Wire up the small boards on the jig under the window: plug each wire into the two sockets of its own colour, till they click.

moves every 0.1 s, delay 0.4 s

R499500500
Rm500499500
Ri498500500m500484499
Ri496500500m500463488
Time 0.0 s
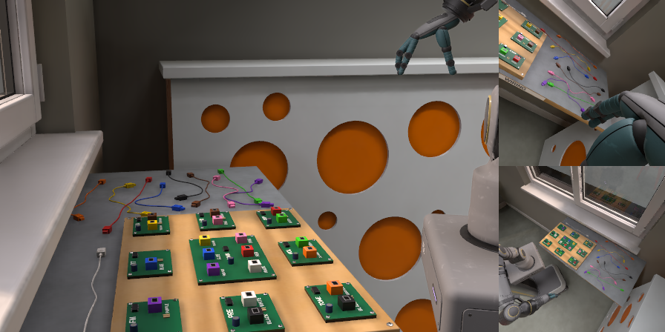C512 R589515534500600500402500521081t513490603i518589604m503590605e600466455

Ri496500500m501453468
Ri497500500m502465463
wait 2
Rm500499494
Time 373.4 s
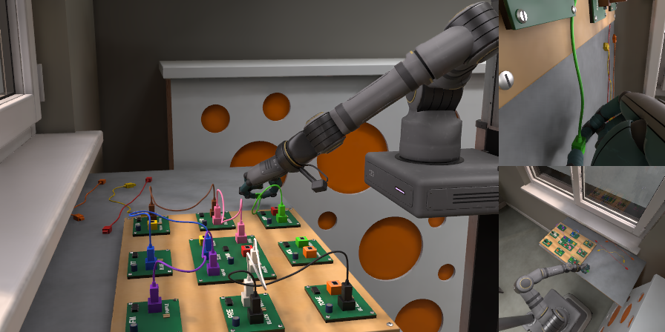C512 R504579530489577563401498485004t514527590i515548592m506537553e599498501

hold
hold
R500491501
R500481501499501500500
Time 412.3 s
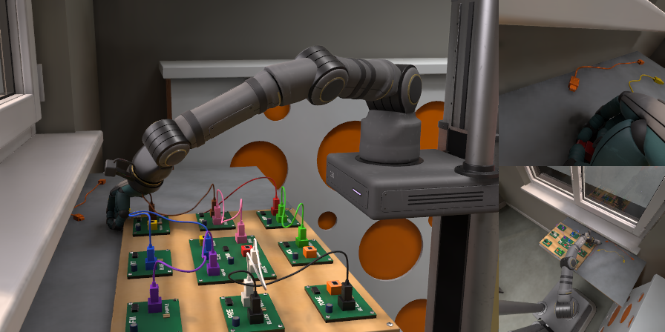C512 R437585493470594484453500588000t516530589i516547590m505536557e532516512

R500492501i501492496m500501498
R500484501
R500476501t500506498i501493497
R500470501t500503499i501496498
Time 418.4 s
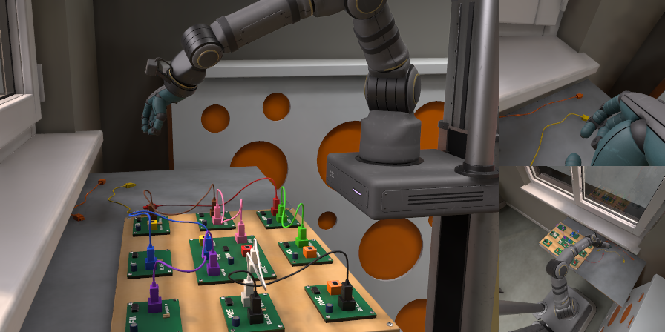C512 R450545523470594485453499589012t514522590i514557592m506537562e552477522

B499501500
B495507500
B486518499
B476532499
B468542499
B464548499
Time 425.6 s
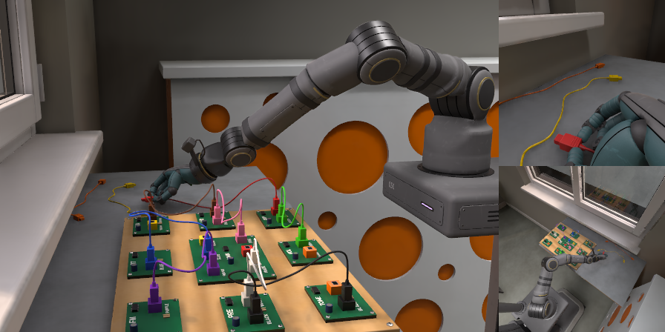C512 R450579524436568465453500588003t515528590i516549592m506537558e555505497

hold
R500500500
hold
hold
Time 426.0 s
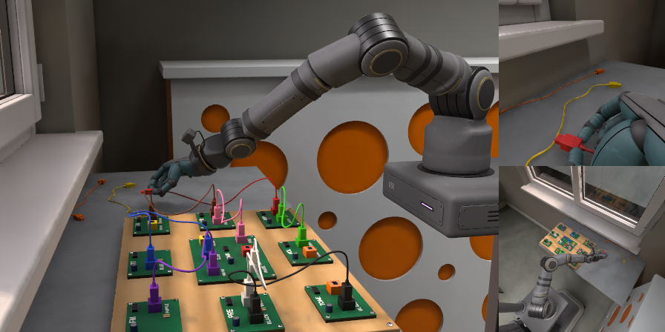C512 R450576524435568465453500588003t515527590i515549592m506537555e556502497

hold
R500500500
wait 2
R500492500
R500482500501499500500
R500467500504496501500
R500457500508492503500
R500454501512488504500
R500456501515484505500e512480502
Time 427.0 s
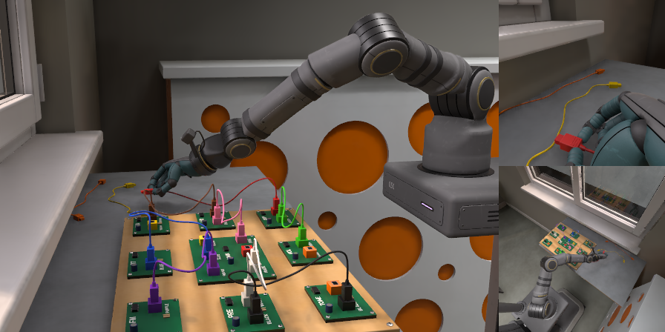C512 R450576523435568465453500588004t515527590i515549592m506538553e556502497

R500460501517482506500e511483501
R500463500518481506500e510486501
R501465497518482506500e510486501
R503466494518482507500
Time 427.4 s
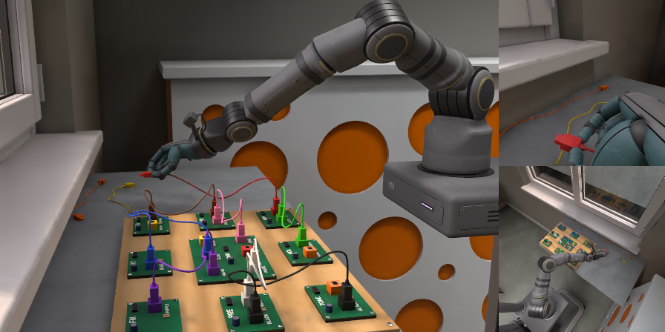C512 R450565523436569466448494585004t515527590i515549592m506538553e559495498

R507471489518482507500
R511477482519481507500
R515486477519481506500
R517492473519481506500
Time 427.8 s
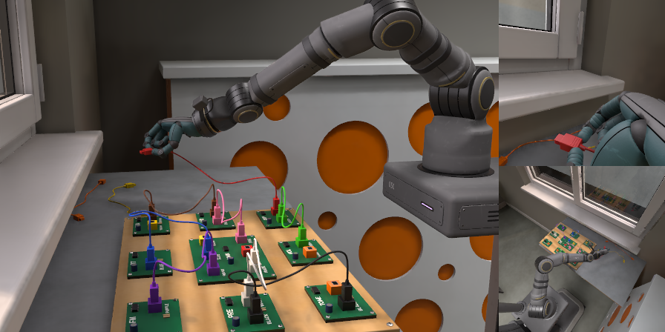C512 R450554523438571467434476571004t515527590i515549592m506538553e562490499

R518496472518482506500
R518498471518482506500
R518499471518482507500e514508480
R518499471518481507500e514509480
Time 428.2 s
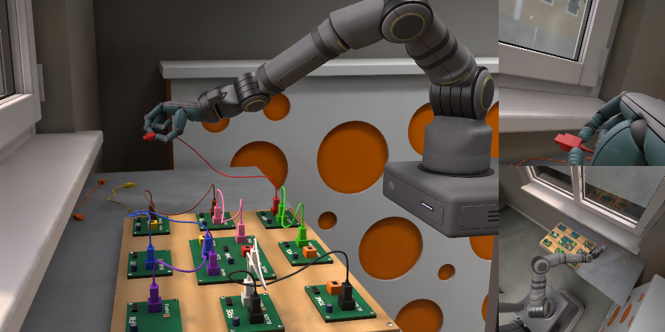C512 R453546519439573469424459551004t515527590i515549592m506538553e566488496

R518500470518481506500
R518500470518481506500
R518500470518481506500
R518500471519481506500
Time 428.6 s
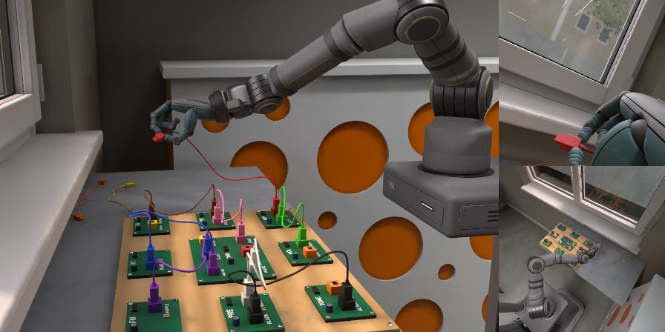C512 R458545510440575472420446527004t515527590i515549592m506538553e571489491

R518500471519481506500e515508486
R518500471519482506500
R519500471518482506500
R519500471518482506500
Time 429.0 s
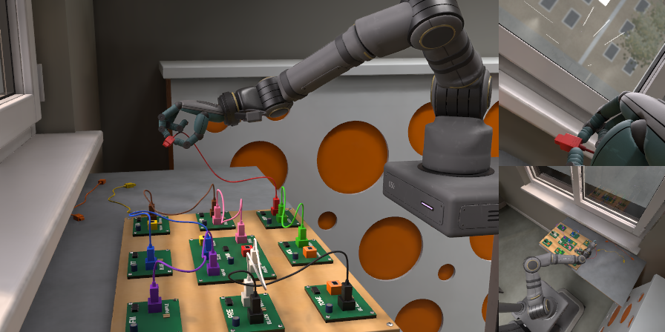C512 R464545501440576475421438500004t515527590i515549592m506538553e575491486

R519499471518481506500
R518499471518481507500
R518500471518481506500e514507489
R518500471518481506500
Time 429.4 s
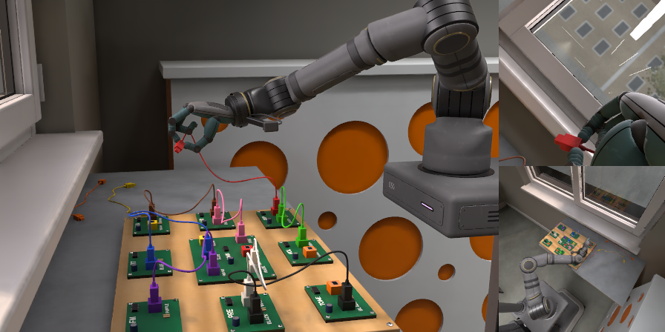C512 R469545492440577479428436473004t515527590i515549592m506538553e579493482

R518500470518481506500
R518500470518481506500
R518500471518482506500
R519500471518482506500e516507492
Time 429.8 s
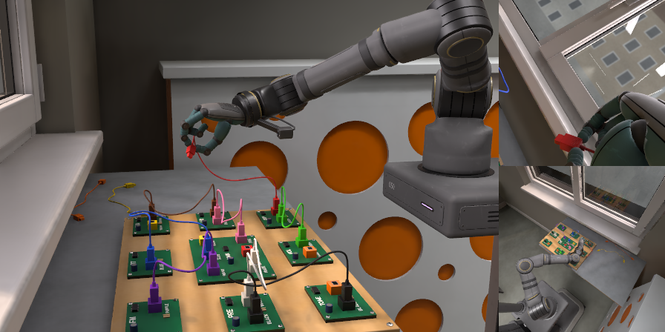C512 R475545484438577482440439448004t515527590i515549592m506538553e584494479

R519500471518481506500e516508492
R519500471519481506500
R518500471518481506500
R518501471518481506500
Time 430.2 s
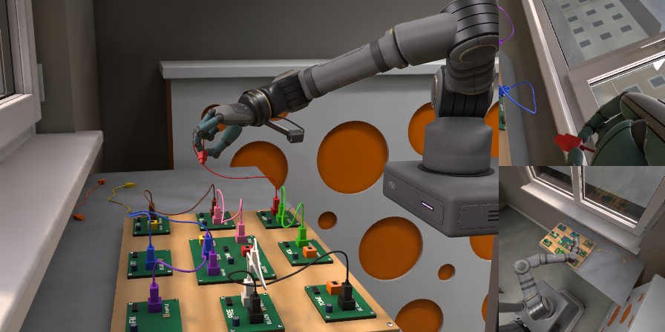C512 R481545475437576484456448427004t515527590i515549592m506538553e588496476

R518502472518481507500
R518504472518481506500e514510493
R518507473519482506500
R517511473519482506500
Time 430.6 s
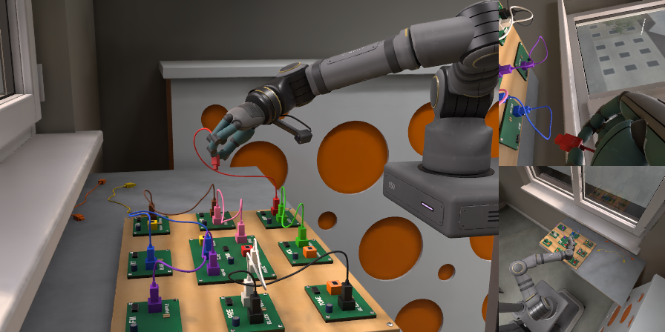C512 R486545466435575486474462411003t515527590i515549592m506538553e593498474

R517516474518482506500
R516522476518482506500
R514533478515484505500
R512543481513487504500e505526492
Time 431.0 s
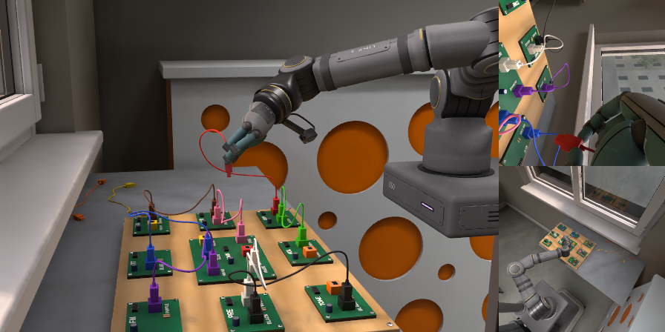C512 R492546457433573488495479402003t515527590i515549592m506538553e597501472

R509545486508491503500
R506542492t499504499i501495498
R503532497
R501524500
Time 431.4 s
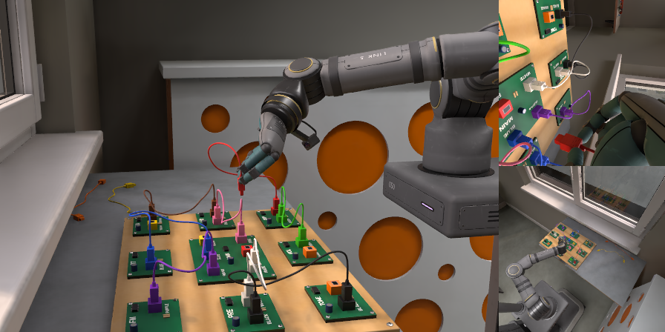C512 R497552449430571489514498401003t515527590i515549592m506538553e600505470

R500515501
hold
hold
hold
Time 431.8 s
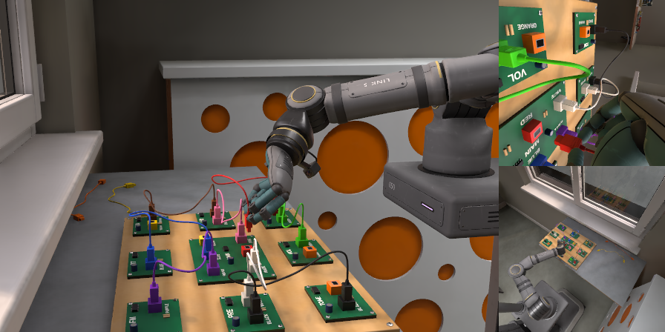C512 R499565445429569488521505402004t514527590i515549592m506538553e600512468

hold
hold
hold
R499499501
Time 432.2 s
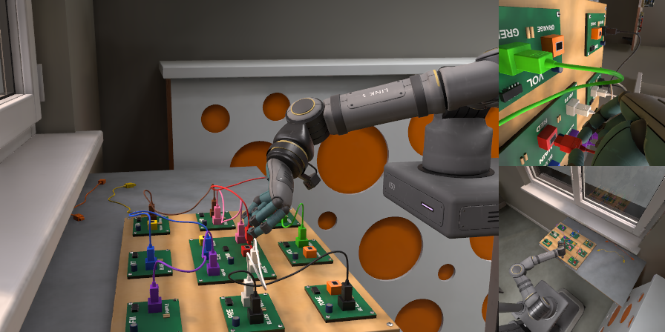C512 R499569445429570488521505402004t514527590i515549592m506538553e600514468

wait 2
R499499501497502500500
R498500502495504500500
R498500502492505500500
R498501502492505500500
R498501501
R499502501496502500500
R499502500
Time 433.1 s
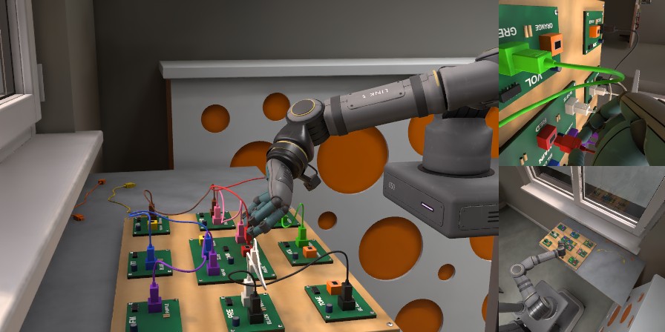C512 R499569445429569488519502402004t514527590i515549592m506538553e600514468

R499503501
hold
hold
hold
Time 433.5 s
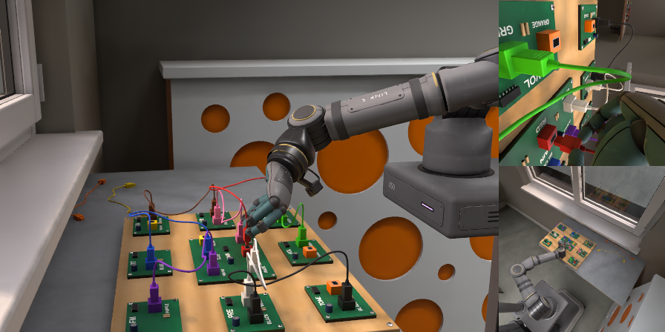C512 R498569446428568486516496401004t514527590i515549592m506538553e600513468

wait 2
Rt502507497i501493496
R500501501t502509496i502491495
R500502501498502499500
R500503501497503499500t502510496i502490495e502504499
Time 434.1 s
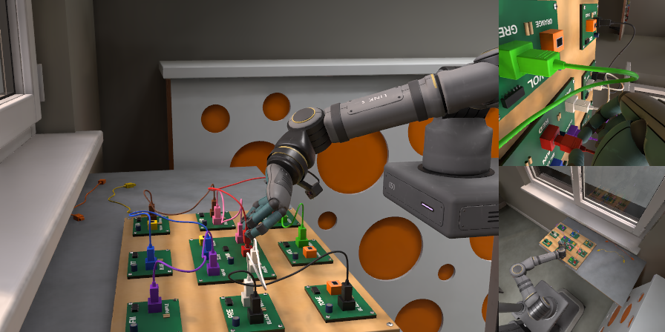C512 R498570446428568486516496401004t514527590i515549592m506538553e599514468

R499504501496504499500t502511495i501489494
R499505501495505499500t502513494i501487493
R499506501495505499500t503515493i502485491
R499507501496504499500t503516491i503484489
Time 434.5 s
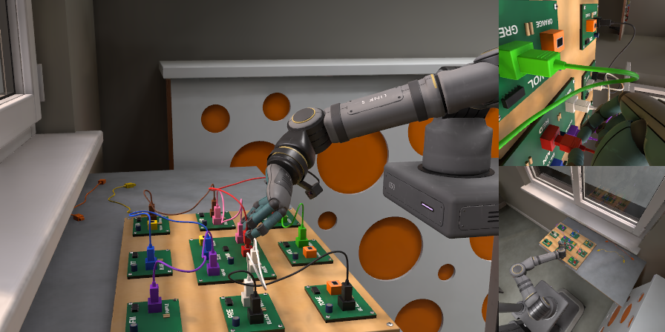C512 R498570446428568486515495401003t514528590i516549592m506538553e599514468

R498507501497503499500t504518490i504482487
R498508501t506520488i505480485
R498508502t506520488m500500499
R498509501
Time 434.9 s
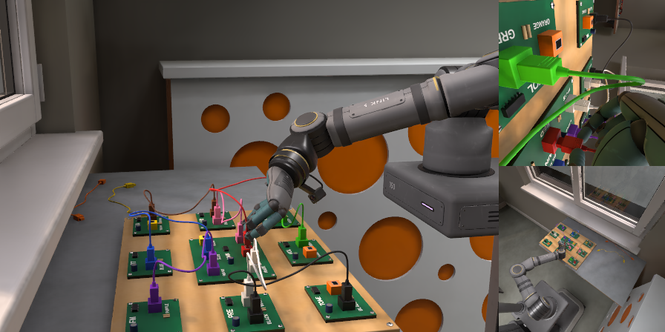C512 R499571445428568486511491401003t513528590i515549592m506538553e600514468

R498510501
R498511501
R498511501
R498511501
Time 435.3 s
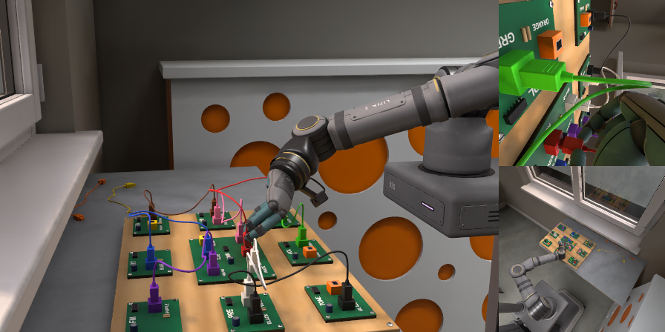C512 R499571445428568485509488401003t512528590i515549592m506538553e600515468

R498511501
hold
hold
hold
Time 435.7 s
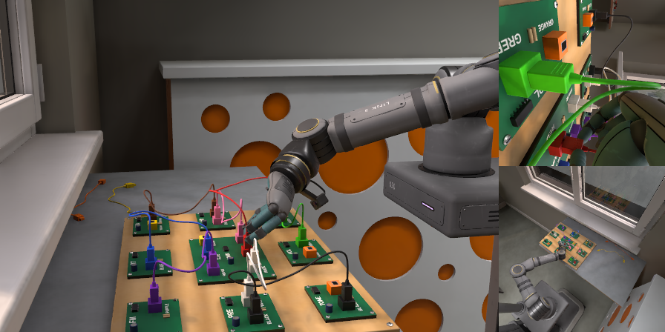C512 R499572445428568485509487401003t512528590i515549592m506538552e600515468

R498504501t503510495i502489494
R499498502500500500500t501500500i500499500
R499496502t501499500i500501500
Rt501498501i500502500
Rt500497501i500502500
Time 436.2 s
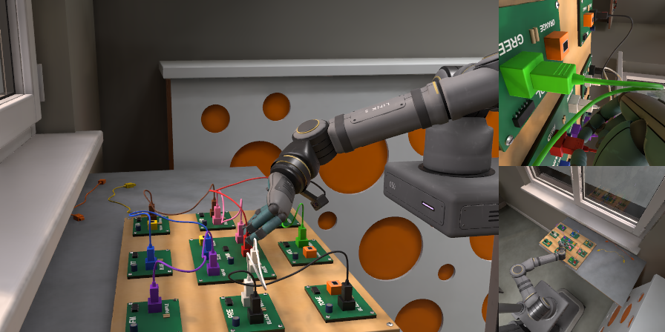C512 R499572445428568485508487401003t512528590i515549592m506538552e600515468

R499497501t500497501i500502500
R502495502t500498500i500502500
R506491502t500500499m500500501
R511484503t501501500i499502500m500499504e513491501
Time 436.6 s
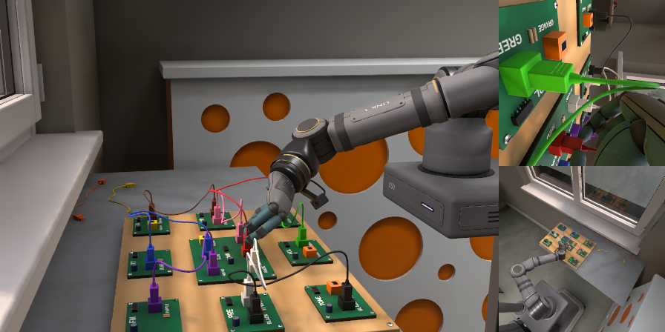C512 R499572446428568485508487401005t512527590i515551592m506538552e600514468

R515479504t502500500i500501499m500500505e519489501
R515478504m500500505
R513479504t502500500m500500505
R509485503m500499504
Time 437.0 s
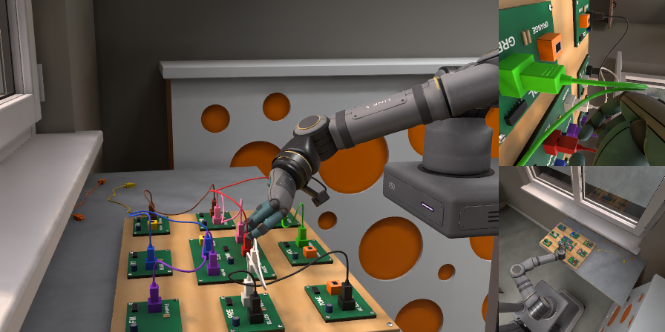C512 R499570446428568485508487401008t512525590i515553592m506538553e601514468

Rm500499504
hold
hold
hold
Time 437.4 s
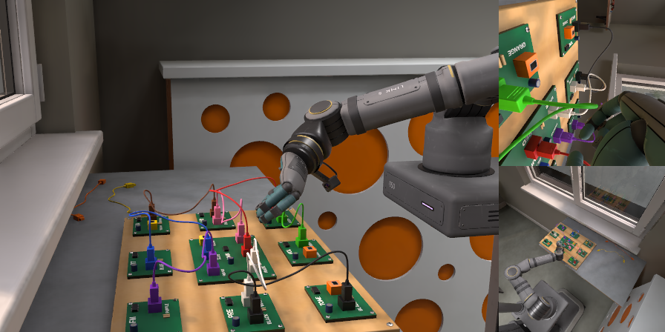C512 R504564447428568485508487401008t514525590i515554591m506537559e606510468

R499492501t500497500i500503500
R499484501
R499472501
R500464501
R500462501e507483506
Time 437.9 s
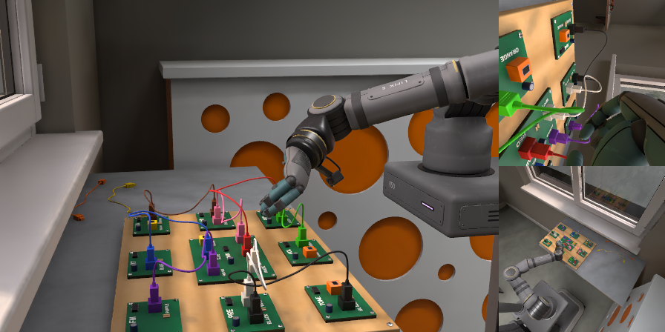C512 R505563447428568485508487401008t515525590i515554591m506536562e608509469

R500465501
R499472501
R499478501
hold
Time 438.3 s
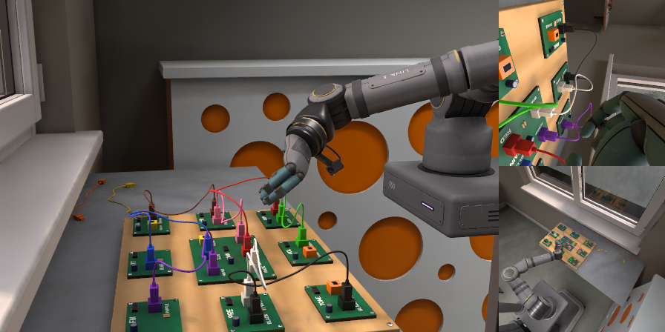C512 R505556447428568485508487401012t514522590i515557592m506536563e608505470

hold
hold
hold
R499499501
